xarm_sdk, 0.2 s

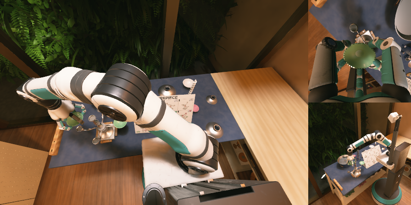R 331 566 302, 0 -1 -100, 2 -100 1, 78, tips 0 -48 146, 45 -14 146, 27 37 146, -28 38 146, -45 -15 147. Base. Camera 9 181 896, 52 -8 -85, -14 -99 0
arm.set_servo_cartesian([331.1, 565.8, 301.6, 179.4, 0.0, 0.9])
arm.set_gripper_position(419)
arm.move_thumb(0.0, -47.8, 146.1)
arm.move_index(44.7, -14.5, 146.4)
arm.move_middle(27.3, 37.4, 146.0)
arm.move_ring(-27.7, 37.7, 146.2)
arm.move_little(-45.1, -15.1, 146.6)
base.move(0.0, 0.0, 0.0)

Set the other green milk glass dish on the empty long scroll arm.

arm.set_servo_cartesian([331.9, 594.6, 256.7, 179.9, -0.1, 1.0])
arm.set_gripper_position(339)
arm.move_thumb(0.0, -44.3, 146.3)
arm.move_index(41.0, -14.2, 146.4)
arm.move_middle(25.6, 33.7, 145.4)
arm.move_ring(-25.6, 35.2, 145.3)
arm.move_little(-41.9, -14.4, 146.2)
